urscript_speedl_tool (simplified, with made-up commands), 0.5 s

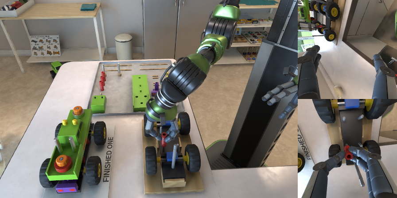R 44 519 454, 8 100 2, 99 -9 6, 6, tips 0 -12 145, 12 12 147, -12 11 146. L 426 468 532, -66 72 -23, 68 69 23, 126, tips 0 75 145, 12 -74 147, -12 -74 147. Base. Camera 1567, 0 63 78, 100 0 0

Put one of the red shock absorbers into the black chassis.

right: speedl(in_tool([-0.002, -0.004, 0.055, 0.00, 0.00, 0.00]), a=5)
right: rq_move(255)
right: set_thumb([0.000, 0.000, 0.000])
right: set_index([0.000, 0.000, 0.000])
right: set_middle([0.000, 0.000, 0.000])
left: speedl(in_tool([0.000, 0.000, 0.000, 0.00, 0.00, 0.00]), a=5)
left: rq_move(0)
left: set_thumb([0.000, 0.000, 0.000])
left: set_index([0.000, 0.000, 0.000])
left: set_middle([0.000, 0.000, 0.000])
set_base([0.000, 0.000, 0.000])
